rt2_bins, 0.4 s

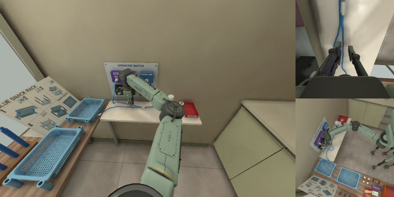R 847 -60 48, 6 -2 -100, -94 33 -6, 20. Base. Head -16 38. Camera 239 -24 563, 76 -22 -61, -28 -96 0

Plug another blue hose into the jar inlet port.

0 129 131 112 127 125 128 212 128 128 128 128 128
